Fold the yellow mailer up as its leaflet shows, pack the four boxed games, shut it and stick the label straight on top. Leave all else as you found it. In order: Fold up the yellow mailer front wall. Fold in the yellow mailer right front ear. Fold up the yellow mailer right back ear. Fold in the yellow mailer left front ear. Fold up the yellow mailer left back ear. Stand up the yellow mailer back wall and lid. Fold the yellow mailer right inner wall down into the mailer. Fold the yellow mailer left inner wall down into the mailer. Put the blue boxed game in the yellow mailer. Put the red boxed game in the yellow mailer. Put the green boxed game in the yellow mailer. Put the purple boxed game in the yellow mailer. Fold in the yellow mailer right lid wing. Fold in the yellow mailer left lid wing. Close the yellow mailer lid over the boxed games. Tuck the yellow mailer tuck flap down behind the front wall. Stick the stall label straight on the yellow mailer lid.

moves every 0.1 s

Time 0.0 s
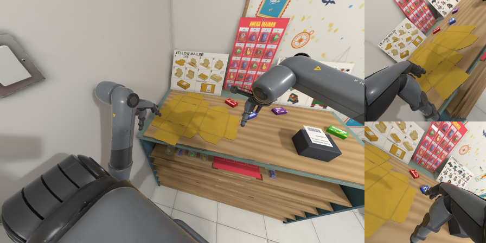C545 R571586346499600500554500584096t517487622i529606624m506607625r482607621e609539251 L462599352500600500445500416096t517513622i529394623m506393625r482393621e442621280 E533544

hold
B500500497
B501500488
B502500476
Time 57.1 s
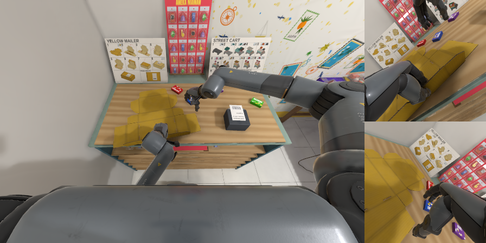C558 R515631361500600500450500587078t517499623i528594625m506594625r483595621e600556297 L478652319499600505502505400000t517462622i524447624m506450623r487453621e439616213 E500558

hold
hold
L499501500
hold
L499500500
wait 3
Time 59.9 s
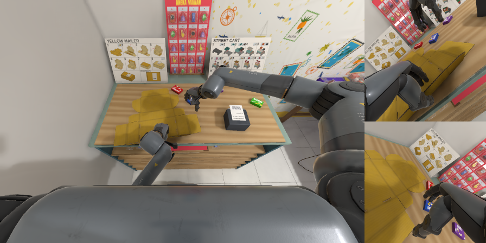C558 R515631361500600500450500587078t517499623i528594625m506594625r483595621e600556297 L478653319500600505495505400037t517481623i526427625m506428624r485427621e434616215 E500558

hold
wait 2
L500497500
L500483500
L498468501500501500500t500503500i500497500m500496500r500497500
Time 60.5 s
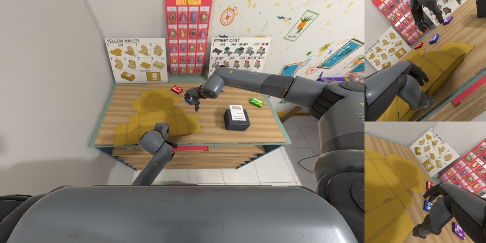C558 R515631361500600500450500587078t517499623i528594625m506594625r483595621e600556297 L478651319500600505495505400037t517480623i526427625m506427624r485427621e434616215 E500558

L491464507499506499500t500509500i501491500m500491500r499491500
L482470515497513498500t500514500i501486500m500486500r499486500
L470486527496522497500t500517500i502483500m500483500r499484500
L460502536495530496500t500513500r499487500
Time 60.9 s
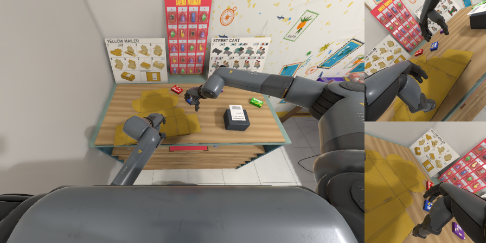C558 R515631361500600500450500587078t517499623i528594625m506594625r483595621e600556297 L470638326503600501476502403064t517493623i527413625m506413625r484413621e426616225 E500558

L455509540495533495500
L455510540496532494500r500497500
L463519533497525495500i500499500
L475531523498517496500
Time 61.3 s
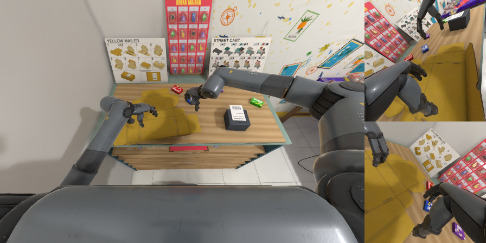C558 R515631361500600500450500587078t517499623i528594625m506594625r483595621e601555297 L453644341509599492436499424078t517501623i528407625m506406624r483406621e410609243 E500558

L487539511499509498500
L496539503
L500533500500500500500
L500525499
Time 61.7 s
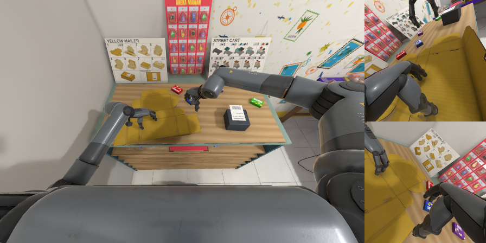C558 R515631361500600500450500587078t517499623i528594625m506594625r483595621e600556297 L449660344510599490429500429078t517501623i528406625m506406624r483406621e410609247 E500558

L500514500
L499513498m500498501
Lm500497501
hold
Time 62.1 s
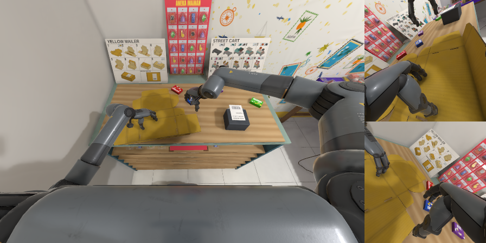C558 R515631362500600500450499587078t517499623i528594625m506594625r483595621e600556298 L449661346510599493430502429078t517501623i528406625m506408624r483407621e410609248 E500558

Lt500499501m500496502r500498500
Rt500499500i500502500m500496499r500499500
Rt500496500i501505500m500481493r501486499 Lm500495502r500497500
Rt500491500i501509500m500459476r503459484 Lr500499500
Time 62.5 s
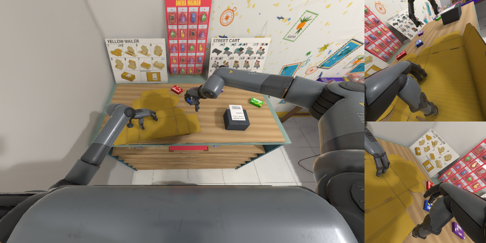C558 R515631362500600500450500587077t517498623i528596625m506587623r483591621e600556298 L450660346510599493430502429077t517501624i528406625m506409624r483405621e410609248 E500558

Rt500490499i501509499m500459461r504449460 Lm500494502
Rt500492499m500472460r502465453 Lm500493502r500501500
Rr500486463
Lm500492502
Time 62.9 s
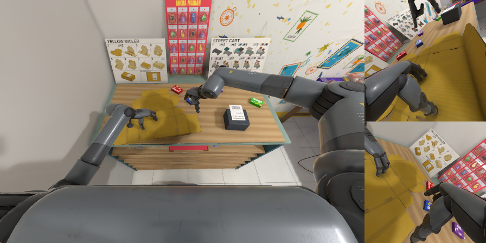C558 R515631362500600500450499587070t517487622i529604624m506545578r487541571e600556298 L450660346510599493430502429077t517501624i528406625m506408624r483406621e410609248 E500558

Rm500499496
Rr500500498 Lm500491502
hold
Lm500491502
Lm500490502
hold
Lt500500499m500489501
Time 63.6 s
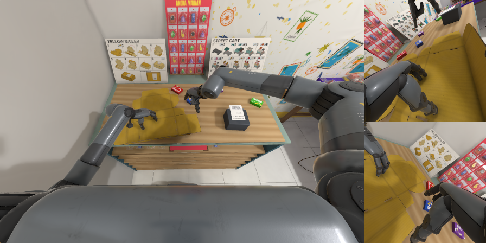C558 R515631362500600500450499587070t517487622i529604624m506544575r487540567e600556298 L449660346511599493430503429077t517500624i528406625m506408625r483406621e410609248 E500558

hold
R495503499498502503500t500512502i499495501 Lm500489501
R486505492494505509500i499489501 Lm500489501
R478506486490507514500
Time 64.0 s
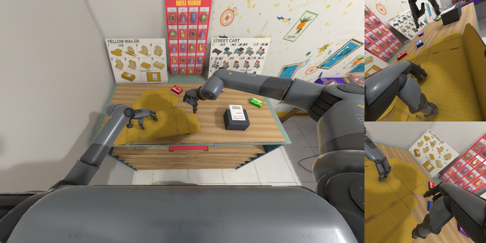C558 R511632359491599495454500589055t517497624i528595626m506544575r487540567e600557298 L449660345511599493430503429077t517500623i528406625m506407625r483406621e410609247 E500558

R474506483488509516500t500504501i500499500r500500499 Lm500489501
R472504481487510517500t500516501i499490501m500500498r500500497
R472502481486511519500t500499500i500500499m500499500r500500499 Lt501501501m500488501
R472501480485513520500t500510500i499489500m500500499r500500499
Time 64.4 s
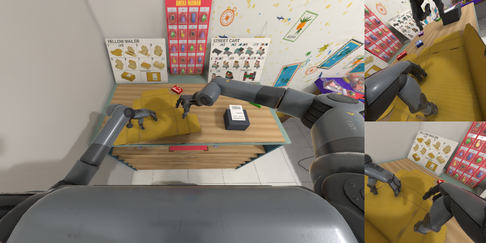C558 R498632349463591479468508594045t517505625i527589626m506543574r487540565e600564296 L449660345511599493430503429077t517500624i528406625m506407625r483406621e410609247 E500558

R471499480483514521500t500493499i501507499m500500501r500500502
R470497480481514521500i500504499 Lm500487501
R471494480480515522500r500500501
R472491481478516523500 Lt501502499
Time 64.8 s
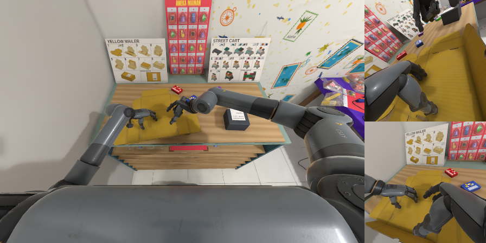C558 R484628338431565469484528595051t517500624i528593625m506544575r487540567e600573292 L449660345511599493430503429076t517499624i528406625m506407625r483406621e410609248 E500558

R474488484476516523500
R476486486475517523500 Lt500503499m500486500
R478485488473517524500
R481484490472517524500
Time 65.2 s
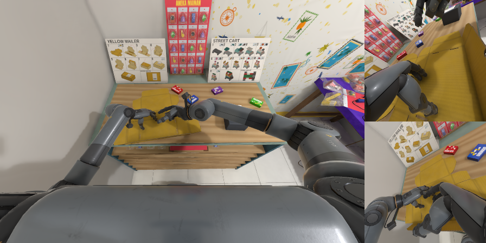C558 R474620331407524472491559580052t517500624i528593625m506544575r487540567e599582287 L449660345511599493430503429077t517500623i528406625m506407624r483406621e410609247 E500558

R484484493471517523500
R487483497470517523500 Lm500486500
R490484499468517523500
R494485501468517523500 Lt500503500
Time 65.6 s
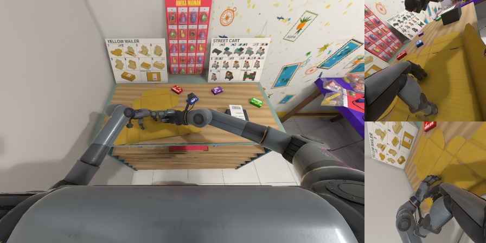C558 R469610330402482496482585549052t517500624i528593625m506544575r487540567e597591279 L449660345511599493430503429077t517500623i528406625m506407624r483406621e410609247 E500558

R497486503468517523500 Lm500486500
R500488506468516523500 Lm500485500
R502490507467515523500 Lt500503500
R504493508466515523500
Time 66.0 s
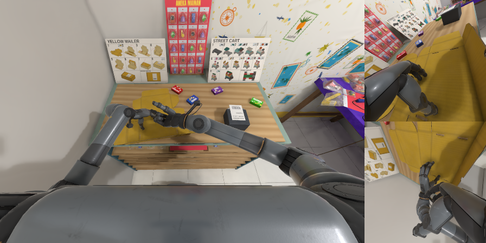C558 R470604332416457534458590511052t517500624i528593625m506544575r487540567e596598272 L449660345511599493430502429078t517500624i528406625m506406624r483406621e410609248 E500558

R506495509467515523500
R509498510467515523500
R511500510467514523500
R512503510467514523500
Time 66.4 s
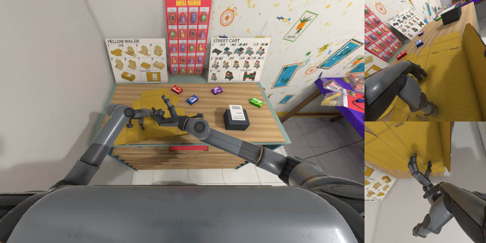C558 R475602337443460572429568482052t517500624i528593625m506544575r487540567e595603265 L449660345511599493430502429078t517500624i528406625m506406624r483406621e410609248 E500558

R513505509467514524500
R513507508467514524500 Lm500484501
R514510508468513524500
R515512507469513525500
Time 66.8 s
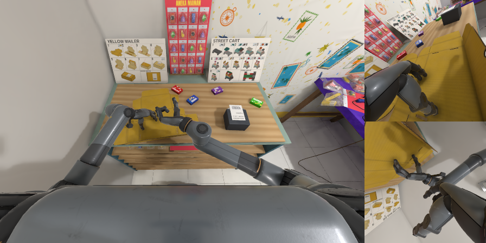C558 R483606340471486595407525475052t517500624i528593625m506544575r487540567e593608256 L449660345511599493430503429079t517501624i528406625m506406625r483406621e410609248 E500558

R516514506469514525500
R516515504469514524500
R515516503470514524500 Lm500485500
R515517502471514525500
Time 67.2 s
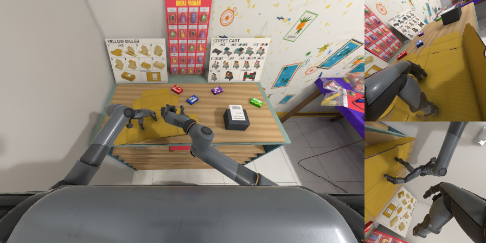C558 R491614340489524596402481494052t517500624i528593625m506544575r487540567e587613243 L449660345511599493430503429079t517501624i528406625m506406625r483406621e410609247 E500558

R515518500472514525500e485508471
R514518499473515524500e485506473
R514517498474515523500e482505472 Lt500501499
R513517497475514522500e481504472
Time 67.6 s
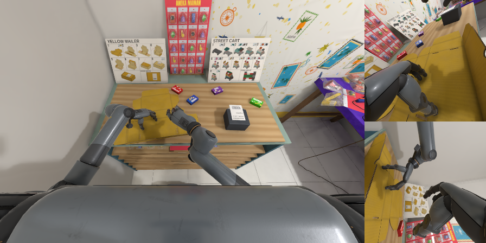C558 R498622338493558581418451528052t517500624i528593625m506544575r487540567e581616230 L449660345511599494430503429079t517502623i528406625m506406625r483406621e410609247 E500558

R512517496476514522500e480502473
R511517496478514521500 Lm500485499
R511516496480514519500
R510515495481513518500 Lt500500501
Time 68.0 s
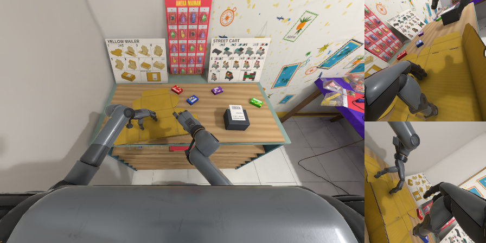C558 R502629334487576564441443557052t517500624i528593625m506544575r487540567e572616219 L449661345511599493430503429080t517502623i528406625m506405624r483406621e410609247 E500558

R509515495482512517500
R509514496483512516500e486498485 Lt500499501
R508513496484512515500e494498490
R507512496486511514500e502498494 Lm500486500
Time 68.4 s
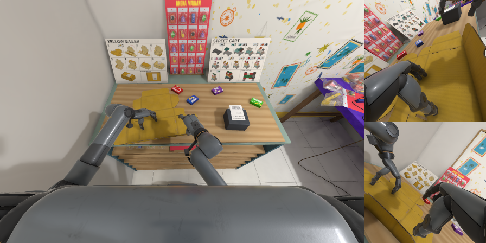C558 R506635330475586544470450581052t517500624i528593625m506544575r487540567e567615213 L449660345510599493430502429079t517501624i528406625m506405624r483406621e410609248 E500558

R507511496487510512500e500498493
R506516498490508509500e498498494
R502527501495505505500e502499498
R500532508498501501500 Lm500486501
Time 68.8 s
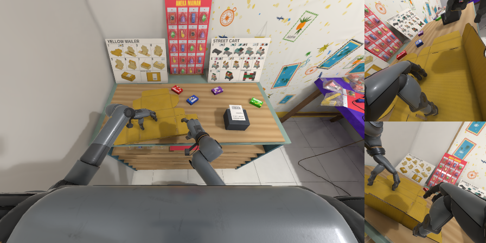C558 R508644328468587537484457589052t517500624i528593625m506544575r487540567e568615211 L449660345510599493430502429079t517501624i528406625m506405624r483406621e410609248 E500558

R501527518498499500500 Lt500499500
R501519528496499500500 Lt500500499m500491501
R499510534494499501500 Lt500496500i500503500m500499500
R494505536491499502500 Lt500492501i500505500m500503500
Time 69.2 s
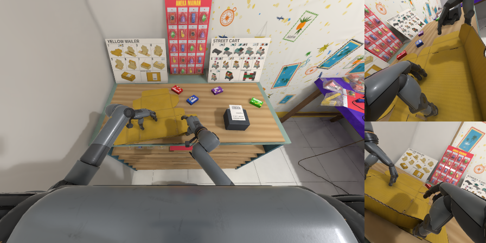C558 R507650339466589531483462591053t517499624i528593625m506544575r487540567e569617222 L449661345511599493430503429079t517502623i528408625m506406624r483406621e410609247 E500558

R486504535488498503500 Lt500492501i500503500
R478505530487498502500 Lt500493501m500501501
R472507522487499501500e489501543 Lt500494500i500498500
R468507514488500499500t501502500e490498539 Lt500495500
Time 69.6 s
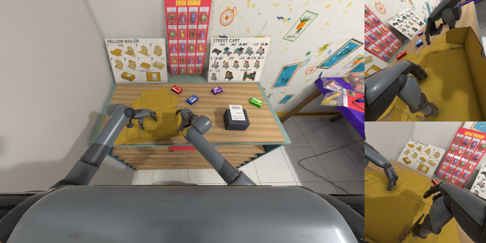C558 R497653349463592512482480596054t516498623i528593625m506544575r487540567e568618243 L449660345510599493430502429077t517502623i528409625m506407623r483407621e410609248 E500558

R466507505490501495500e492496537 Lt500496500i500498500m500499501
R467508496491501491500t501503500e493494533 Lt500497501
R471509488493501489500e494494527 Li500499500
R477509480495501490500e499495519
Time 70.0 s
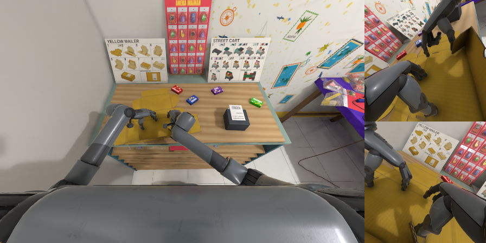C558 R483656344475597501482494598051t516501623i528593625m506544575r487540567e565616257 L449661345510599493430502429078t517502623i528408625m506408623r483407621e410609247 E500558

R484508474497501494500e503499504
R491506477t501499500e502502493
R496504488 Lt500498500i500499500
Rt502494500
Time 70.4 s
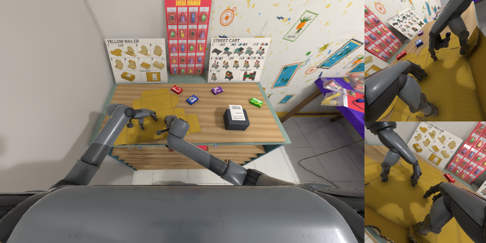C558 R480657337479598500482496598044t515507624i528593625m506544575r487540567e566616257 L449661345510599493430502429079t517502623i528407625m506408623r483407621e410609248 E500558

Rt503491500
R498504500499500500500t503489500
Rt503487499
Rt503485499
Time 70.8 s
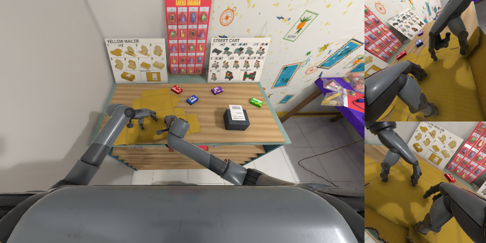C558 R480657337479598499482497598045t516507624i528593625m506544575r487540567e566616257 L449660345510599493430502429079t517502623i528407625m506408623r483407621e410609247 E500558

Rt504484498
Rt504483498
Rt504483497
R499498504t501496498i500494496
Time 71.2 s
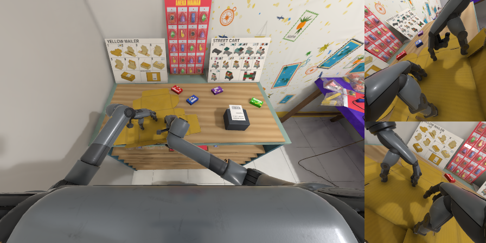C558 R480656337479598499482497598049t517503624i528593625m506544575r487540567e566616257 L449660345510599493429502429079t516503623i528407625m506408623r483408621e410609247 E500558

R500486513t500503493i499488489
R503469519t499510489i499486485
R507455520501502501500t499514485i499489488
R518460516499509501500t500511489i500497494
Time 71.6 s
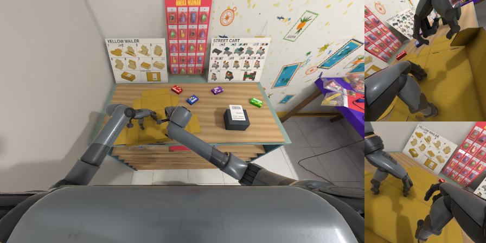C558 R483641343478598500485496599030t517513611i527576609m506544575r487540567e565615262 L450660345510599493429502429079t516502623i528407625m506408623r483407621e410609248 E500558

R531477511497520499500t500504494i500498498e501500498
R539493508496527498500t500503498i500499500e504501495
R542503507495530498500i500496499m500500499e507500497
R542507506495531498500i500499500m500501500e504501497
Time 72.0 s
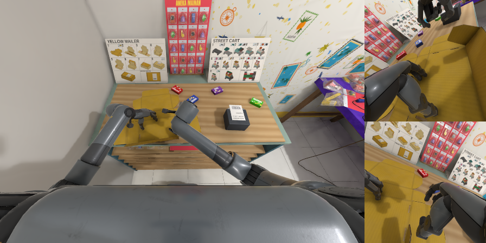C558 R500638346480598502525503597025t517517608i526574608m506544575r487540567e567615261 L450661345510599493429502429079t516502623i528407625m506408623r483407621e410609248 E500558

R542508506495531497500m500500501
R542508506495531497500m500500501e500501499
R542508505495531497500e504498504
R539515506495528497500e501499502
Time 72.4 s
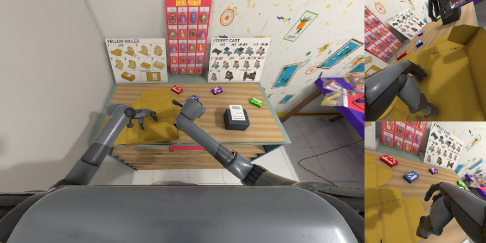C558 R519641347484599503565508576024t517518607i526574609m506544575r487540567e568615261 L450661345510599493429502429079t516502623i528407625m506408623r483407621e410609248 E500558

R532529505496523498500e497501497
R522539504497516498500
R510541503
R501535503 L498512499
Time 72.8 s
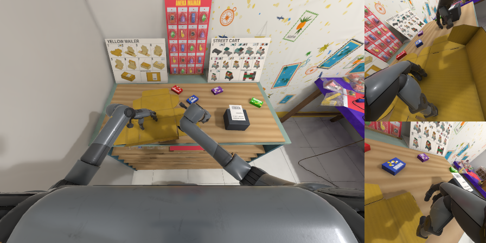C558 R527657348486599502578510562024t517518607i526574609m506544575r487540567e566616259 L450661345510599493429502429079t516502623i528407625m506408623r483407621e410609248 E500558

R499526502
R499518502
R499514502
R498510502e503500501
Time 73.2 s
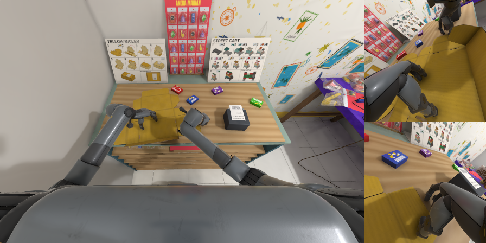C558 R527664348486599502578509562024t517518607i526574608m506544575r487540567e566616258 L450661345510599493429502429079t516502623i528407625m506408623r483407621e410609248 E500558

R495505501e504499504
R493503501i500501501e503498505
R492503501t500499500e503498505
R494503501e502498504
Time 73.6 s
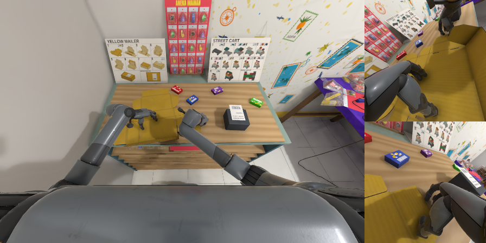C558 R525664347487599503578509562024t517518607i527575608m506544575r487540567e567615260 L449660345510599493429502429079t516502623i528407625m506408623r483407621e410609248 E500558

R495503501e500499502
R495504501e499500501
Ri500500501
Ri500499502
R496504502
Ri500498502
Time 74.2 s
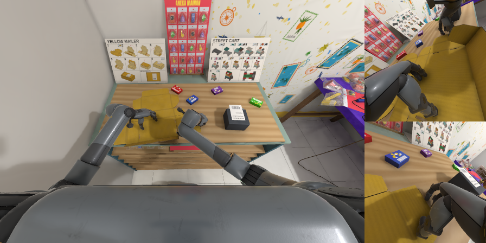C558 R524664347487599503578508561026t517518607i527576609m506544575r487540567e567615261 L449660346510599493429502429079t516502623i528407625m506408623r483407621e410609248 E500558

R495504502499500501500
R493503501
R492502500498500501500i500497501
R492501501498499502500
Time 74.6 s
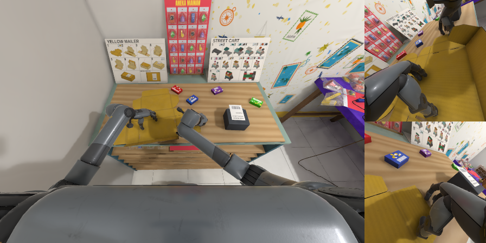C558 R523663347487599503579509560027t517518607i527578610m506544575r487540567e566615261 L449660346510599493430502429079t516502623i528407625m506408623r483407621e410609248 E500558

R493499502497499503500i499494500
R493497502497499504500
R493493502496499505500i499492498
R492488502495498507500
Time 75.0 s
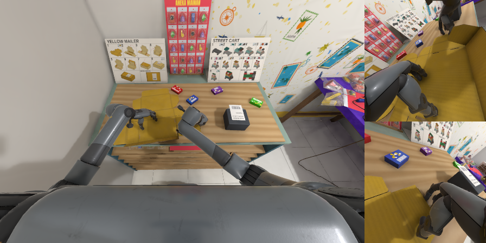C558 R523661346482598499579515559028t517517607i527580611m506544575r487540567e566615260 L449660345510599493430502429079t516503623i528407625m506408623r483407621e410609247 E500558

R489485501494498508500i499490497e500498506
R486483501493498509500i499489496e503496511
R483483501493498509500i499488496e502495512
R481484500494498509500i499489496
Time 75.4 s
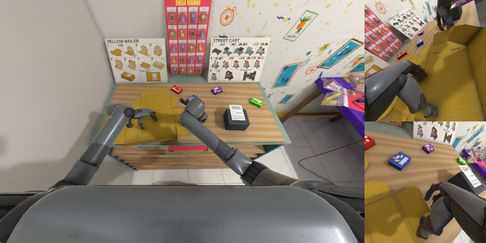C558 R520654346471595491577529557026t517517607i527576609m506544575r487540567e567614263 L449660346510599493430502429079t516503623i528407625m506409623r483407621e410609247 E500558

R478487499494498507500i499491498e493497508
R475491497495498505500i499492499e496496512
R478491499497499502500i499495501e498495513
R486486504500499499500i500498503e496495513
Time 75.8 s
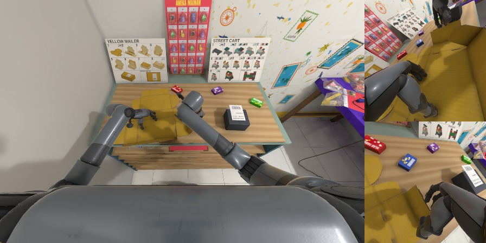C558 R513647345464593487574537556022t517517607i526568605m506544575r487540567e566612268 L449661346510599493430502429079t516503623i528407625m506409623r483406621e410609247 E500558

R488486519503499495500i500501503e496488524
R487496538508499489500i500505502e493479538
R487510546510500486500i500506501e489475541 L501512498
R487521543510500487500i500505500e483477534
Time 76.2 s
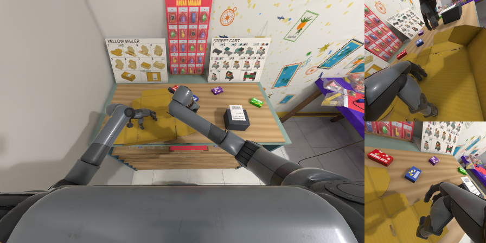C558 R507646358478597496578520560024t517517607i526572609m506544575r487540567e562604282 L449660346510599493430502429079t516503623i528407625m506409623r483406621e410609248 E500558

R491529531508500491500i500503500e482485519
R497533516504500496500e488496505
R500531505e493502498
R500525501e496503497
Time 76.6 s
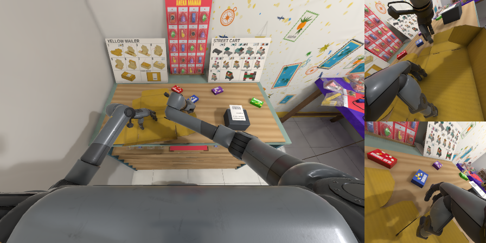C558 R506657366487599502579509561025t517517607i527574609m506544575r487540567e557601287 L449660346510599493430502429079t516503623i528407625m506409623r483406621e411609248 E500558

R499518501
R499514502 L500512497
R497510502
R494506501
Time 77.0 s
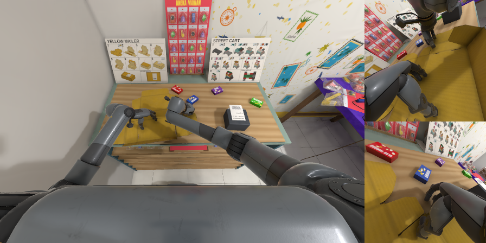C558 R505664366486599503579509561025t517517607i526574608m506544575r487540567e555601286 L449661346510599493430502429079t516503623i528407625m506409623r483406621e410609248 E500558

R491504499
R491503499i500501501
R492503500
R494504501i500501502
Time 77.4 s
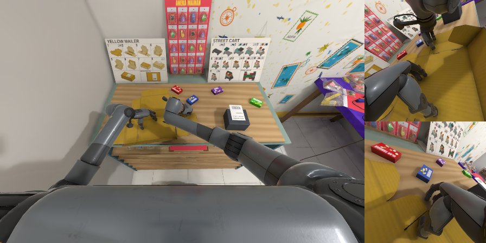C558 R502664366486599503579509561025t517518607i527575608m506544575r487540567e552601286 L449661346510599493430502429079t516503623i528407625m506409623r483406621e410609248 E500558

R496504501
hold
R498504501
hold
hold
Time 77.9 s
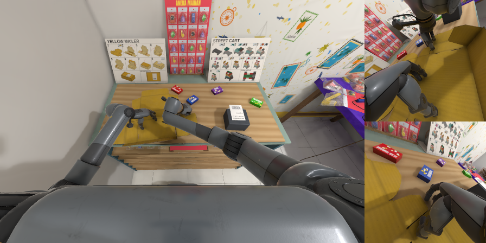C558 R501664366486599503579509561025t517518607i527575609m506544575r487540567e551601286 L449661346510599493430502429079t516503623i528407625m506409623r483406621e410609248 E500558

R497504500
R495504500
R494504500
R494504500
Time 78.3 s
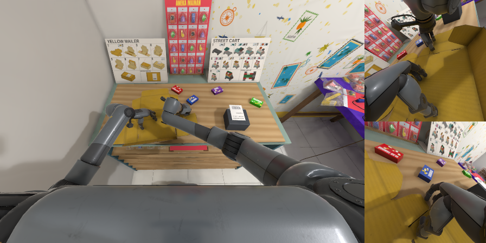C558 R500664366487599503579509561026t517518607i527576609m506544575r487540567e551601286 L449661346510599493430502429079t516503623i528407625m506409623r483406621e410609248 E500558

hold
Ri500498501
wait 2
R494504500499500501500i500497501
R492502499498501502500
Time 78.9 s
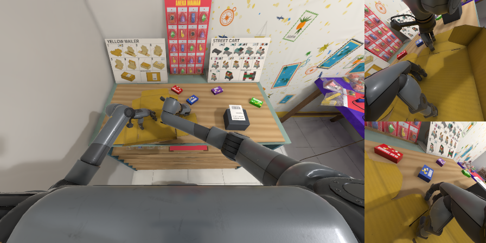C558 R499664365487599504580509560026t517518607i527577609m506544575r487540567e550601286 L449661346510599493430502429079t516503623i528407625m506409623r483406621e410609248 E500558

R492501499497500503500
R493499500496499505500i499494500
R494497500495499507500
R494495501494499508500i499491498
